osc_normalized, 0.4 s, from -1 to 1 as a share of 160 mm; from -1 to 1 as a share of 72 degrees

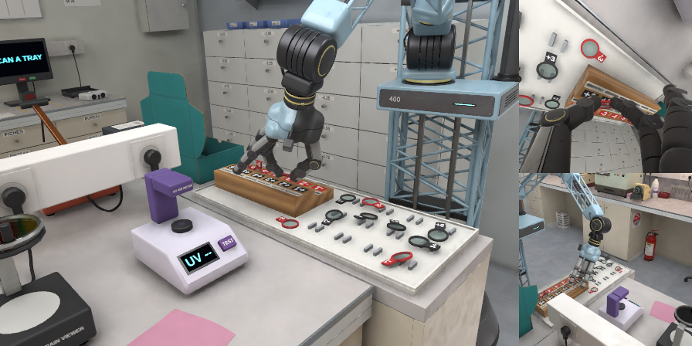R 746 -53 112, -18 -33 -93, 44 -87 22, 13, tips 0 -19 176, 30 104 172, 0 17 178, -30 99 175. Camera 1427 468 430, -70 -62 -35, -65 76 -5

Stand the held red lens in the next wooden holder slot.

[-0.212, -0.265, 0.065, 0.053, -0.311, -0.089, 1.00, 0.000, 0.000, 0.000, 0.000, -0.016, 0.005, 0.000, 0.000, 0.000, 0.000, -0.006, 0.001]
